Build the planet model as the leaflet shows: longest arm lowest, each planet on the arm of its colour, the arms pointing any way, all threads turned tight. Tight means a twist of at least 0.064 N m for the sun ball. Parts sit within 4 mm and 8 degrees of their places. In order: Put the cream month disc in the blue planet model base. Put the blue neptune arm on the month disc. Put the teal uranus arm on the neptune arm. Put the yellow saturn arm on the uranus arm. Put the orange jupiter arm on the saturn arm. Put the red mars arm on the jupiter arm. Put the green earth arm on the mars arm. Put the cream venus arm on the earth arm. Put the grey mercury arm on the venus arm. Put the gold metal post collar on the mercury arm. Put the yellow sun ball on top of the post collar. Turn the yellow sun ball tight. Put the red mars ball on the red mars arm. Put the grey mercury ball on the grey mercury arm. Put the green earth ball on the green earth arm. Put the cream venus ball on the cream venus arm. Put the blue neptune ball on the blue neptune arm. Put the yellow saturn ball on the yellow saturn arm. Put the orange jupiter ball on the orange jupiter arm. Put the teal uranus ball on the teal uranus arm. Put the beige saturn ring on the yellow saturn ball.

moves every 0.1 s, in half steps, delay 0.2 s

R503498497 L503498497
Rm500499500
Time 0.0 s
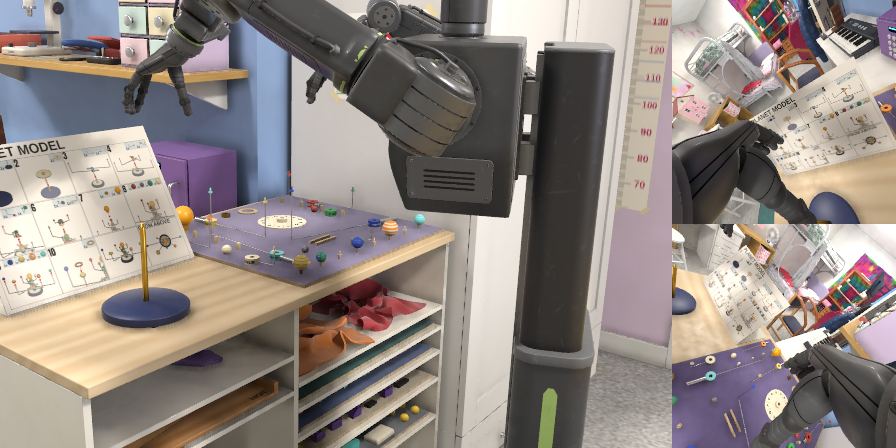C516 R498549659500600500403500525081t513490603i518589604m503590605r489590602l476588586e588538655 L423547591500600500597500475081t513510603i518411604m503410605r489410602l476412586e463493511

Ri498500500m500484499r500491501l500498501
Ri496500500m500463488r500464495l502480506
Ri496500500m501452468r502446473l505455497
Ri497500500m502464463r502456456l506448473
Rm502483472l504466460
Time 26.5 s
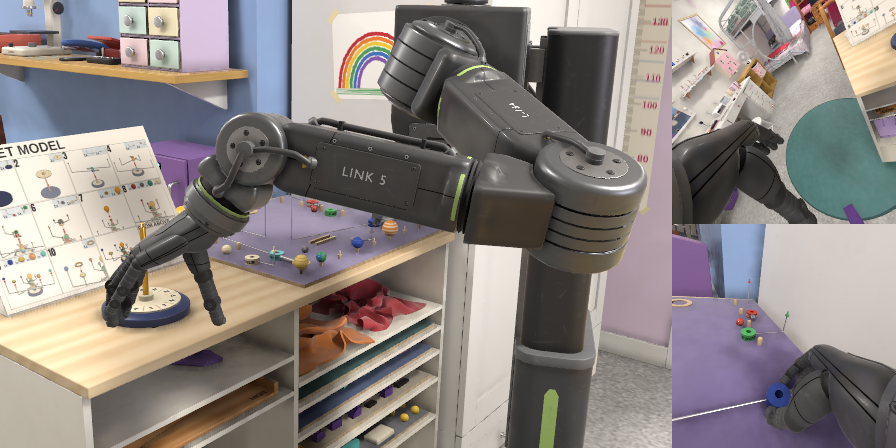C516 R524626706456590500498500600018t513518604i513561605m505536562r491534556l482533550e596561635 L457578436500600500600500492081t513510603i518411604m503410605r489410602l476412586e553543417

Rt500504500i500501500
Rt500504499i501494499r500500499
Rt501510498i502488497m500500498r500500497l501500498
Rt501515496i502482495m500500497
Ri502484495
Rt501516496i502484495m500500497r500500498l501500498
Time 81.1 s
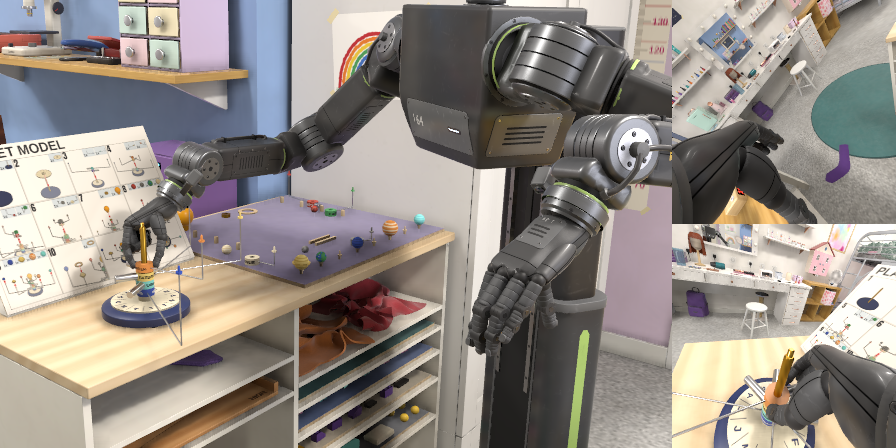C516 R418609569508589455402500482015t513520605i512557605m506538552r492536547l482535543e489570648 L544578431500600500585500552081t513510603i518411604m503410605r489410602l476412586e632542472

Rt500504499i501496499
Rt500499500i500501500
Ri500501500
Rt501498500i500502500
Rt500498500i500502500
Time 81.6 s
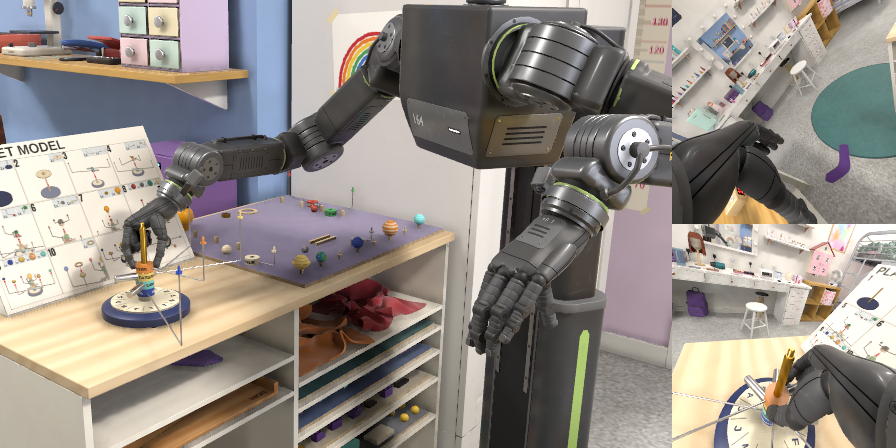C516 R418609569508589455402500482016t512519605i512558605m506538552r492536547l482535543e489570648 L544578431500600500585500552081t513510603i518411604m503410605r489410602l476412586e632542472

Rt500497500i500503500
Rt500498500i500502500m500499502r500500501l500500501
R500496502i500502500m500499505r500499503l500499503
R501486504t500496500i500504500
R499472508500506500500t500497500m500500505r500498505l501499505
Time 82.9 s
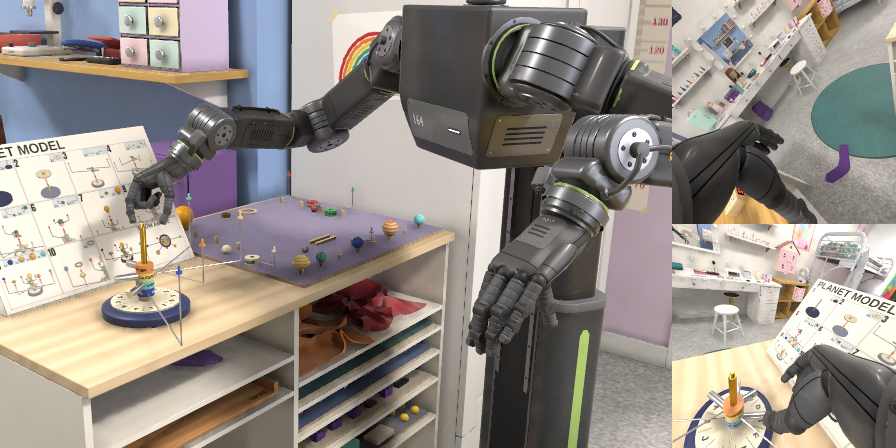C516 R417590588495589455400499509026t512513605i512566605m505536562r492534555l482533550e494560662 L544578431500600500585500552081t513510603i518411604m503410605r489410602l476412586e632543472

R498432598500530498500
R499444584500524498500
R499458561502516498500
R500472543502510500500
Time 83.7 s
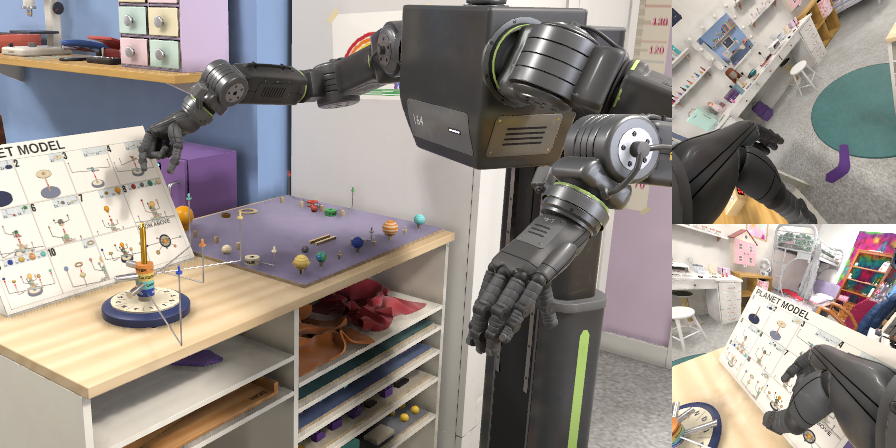C516 R416576610486589457405500530026t512513605i512566605m505536562r492534555l482533550e499543675 L544578431500600500585500552081t513510603i518411604m503410605r489410602l476412586e632543472

hold
hold
B501501497
B503503487
B506505472
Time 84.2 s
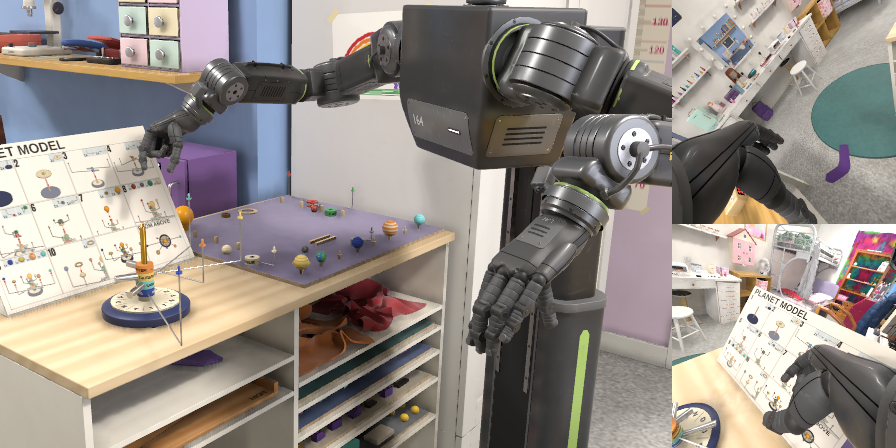C516 R416576610486589457405500531026t512513605i512566605m505536562r492534555l482533550e499543675 L544578431500600500585500552081t513510603i518411604m503410605r489410602l476412586e632543472

B509508457
B511510446
B513512437
B515513430
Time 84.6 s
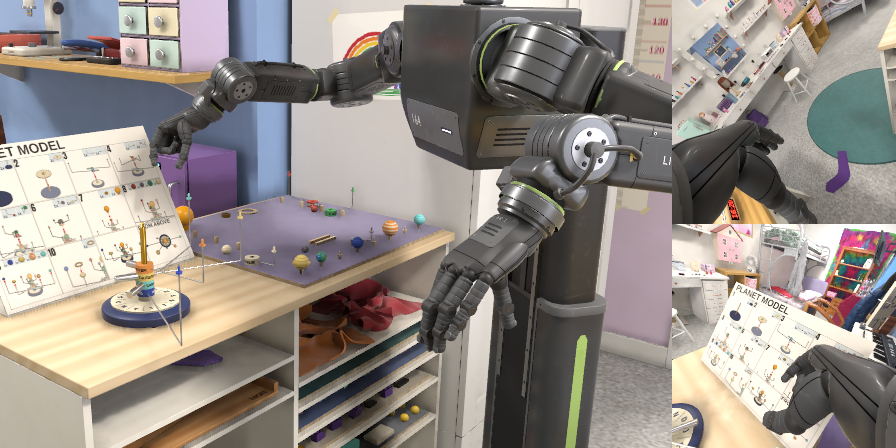C516 R420576621482589459408500540026t512513605i512566605m505536562r492534555l482533550e506543677 L529578430500600500590500544081t513510603i518411604m503410605r489410602l476412586e624543464

B516513427
B515513427
B514512431
B513511438
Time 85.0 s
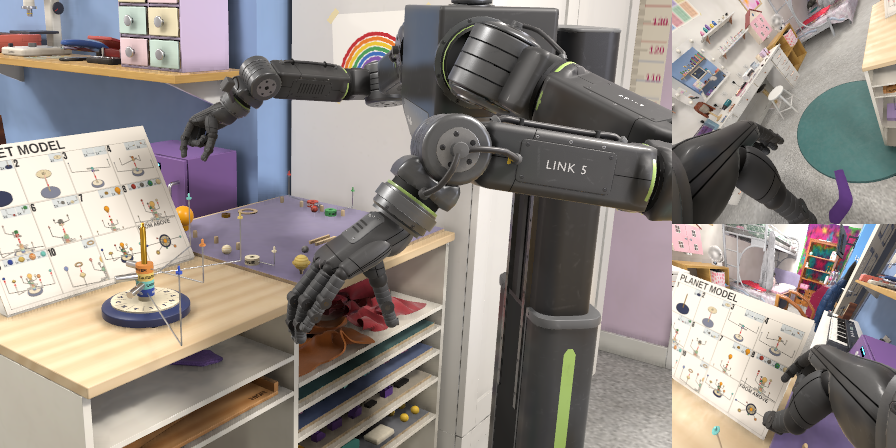C516 R430576643474589463419500558026t512513605i512566605m505536562r492534555l482533550e526543680 L498578433500600500597500524081t513510603i518411604m503410605r489410602l476412586e598543448

B512510447
B509508459
B505505473
B502502488
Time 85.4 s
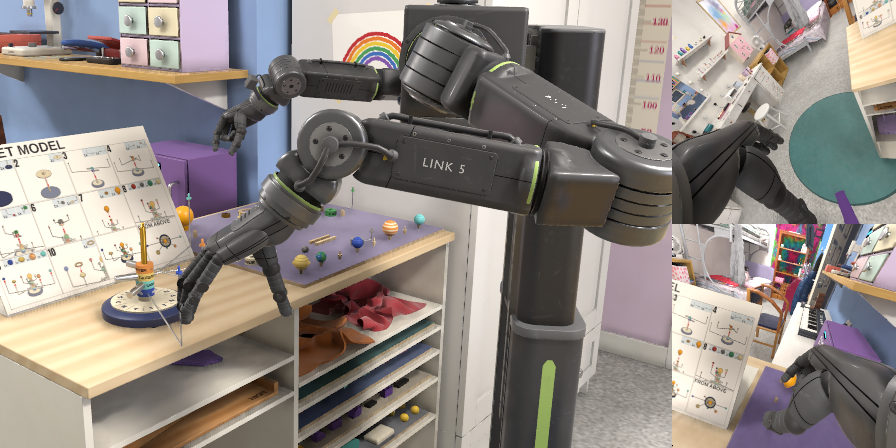C516 R442576660468589468430500571026t512513605i512566605m505536562r492534555l482533550e544543679 L472578442500600500600500507081t513510603i518411604m503410605r489410602l476412586e571543438

hold
hold
hold
hold
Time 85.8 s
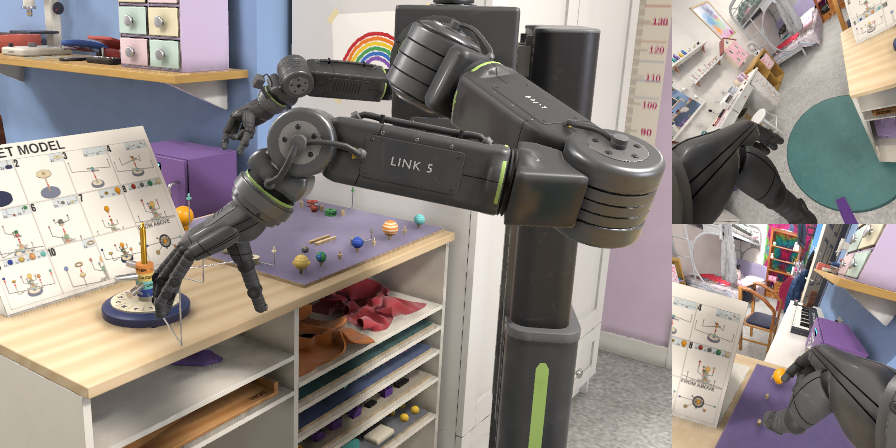C516 R445576663467589470432500574026t512513605i512566605m505536562r492534555l482533550e549543678 L467578444500600500600500503081t513510603i518411604m503410605r489410602l476412586e564543436

R499510508500504500500
R502524521500508500500
R511542551500520500500
R520554577500530500500
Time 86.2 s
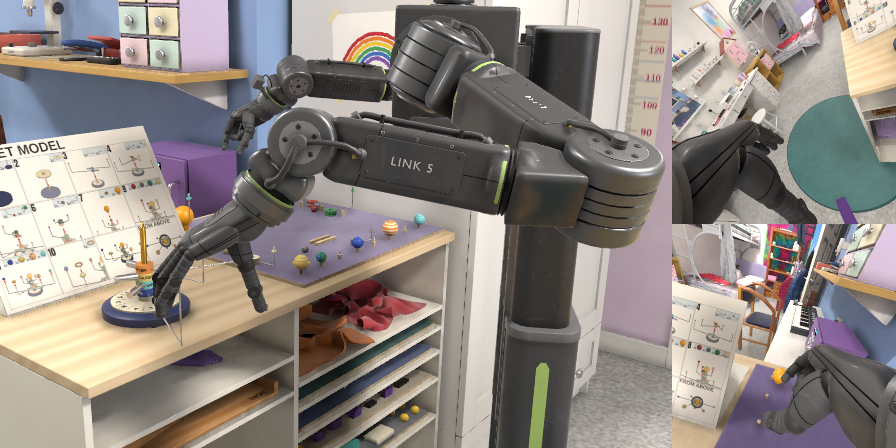C516 R444576664467589470433500574026t512513605i512566605m505536562r492534555l482533550e549543678 L467578444500600500600500503081t513510603i518411604m503410605r489410602l476412586e564543436

R533560595500540500500
R543558607502544499500
R551556614502548499500
R557556617502548499500e533528483
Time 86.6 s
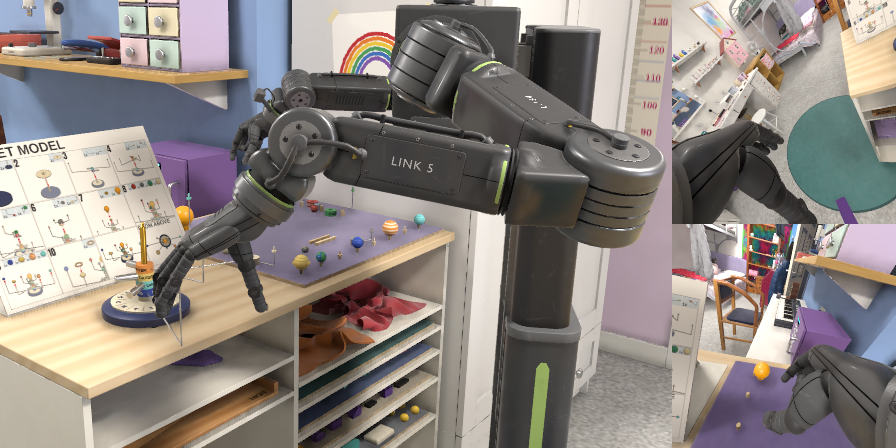C516 R448585676462589475446501584026t512513605i512566605m505536562r492534555l482533550e552547677 L467578444500600500600500503081t513510603i518411604m503410605r489410602l476412586e564543436

R561556619502548499500e530526483
R561556619502546499500e524524485
R564556619502546499500e518526485
R565554618502546499500e511526485
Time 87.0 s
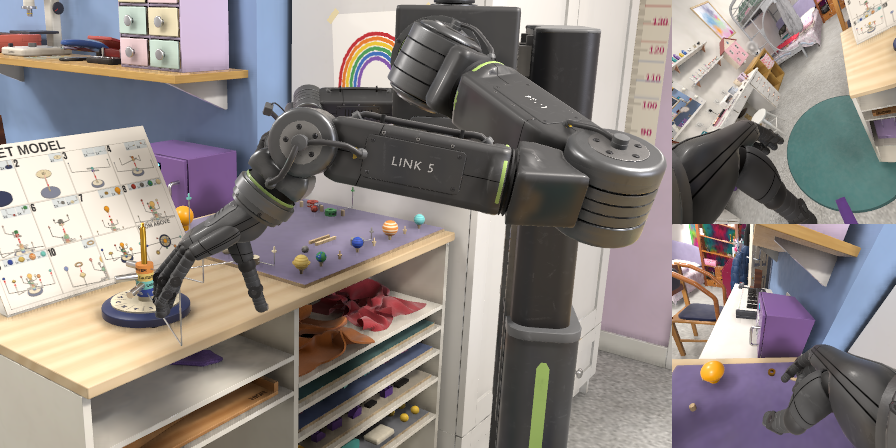C516 R456594695457589486470501595026t512513605i512566605m505536562r492534555l482533550e557551674 L467578444500600500600500503081t513510603i518411604m503410605r489410602l476412586e564543436

R567552616503546497500e506524485
R569550617503546497500e500522487
R569550617502546499500e491522489
R571548615502548499500e485522492
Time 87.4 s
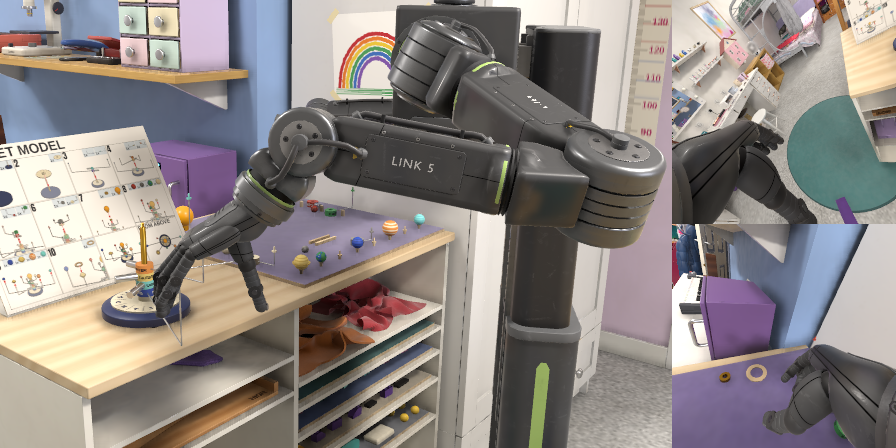C516 R466603715456590497494501600026t512513605i512566605m505536562r492534555l482533550e560555672 L467578444500600500600500503081t513510603i518411604m503410605r489410602l476412586e564543436

R571546613502550499500e476520494
R572544607502548499500e469518495
R566540596502544499500e465516496
R558532584503536500500e465512498
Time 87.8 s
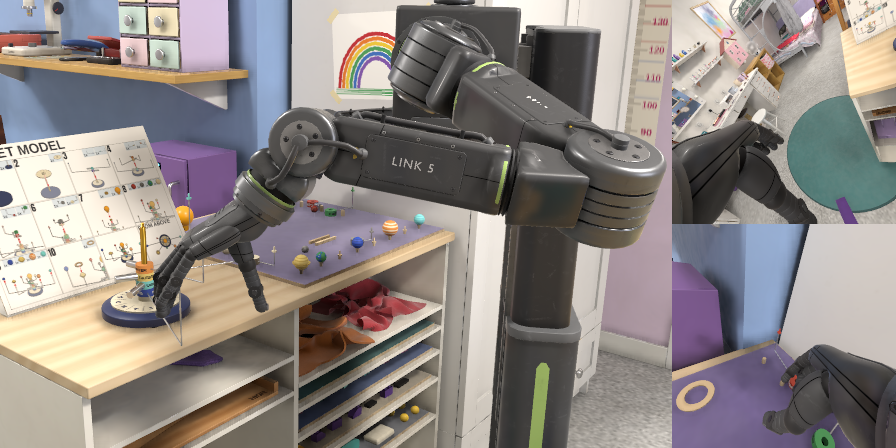C516 R478611734457590508520501598026t512513605i512566605m505536562r492534555l482533550e558558670 L467578444500600500600500503081t513510603i518411604m503410605r489410602l476412586e564543436

R544524562503526500500
R530516542503518500500
R516508523
hold
